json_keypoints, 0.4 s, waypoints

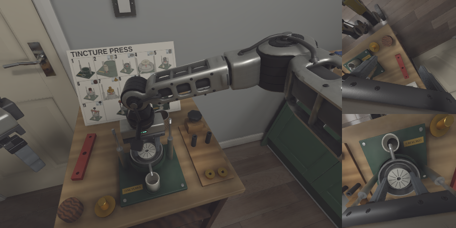R 430 -27 890, 0 0 -100, -1 100 0, 55. L 399 234 1017, 0 0 -100, 69 72 0, 107. Base. Camera 120 -22 1316, 71 -19 -68, -26 -97 0
{"right": {"points": [430.6, -26.4, 1010.4, 430.4, -64.3, 890.5, 430.0, 10.8, 890.3]}, "left": {"points": [398.7, 234.2, 1136.7, 442.8, 280.3, 1016.8, 354.3, 188.7, 1016.6]}, "base": [0.0, 0.0, 0.000]}

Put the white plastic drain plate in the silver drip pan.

{"right": {"points": [430.2, -26.5, 1008.3, 430.2, -59.4, 888.4, 429.8, 5.8, 888.3]}, "left": {"points": [398.6, 234.0, 1137.0, 442.7, 280.0, 1017.1, 354.5, 188.7, 1016.9]}, "base": [-0.3, 0.0, 0.000]}
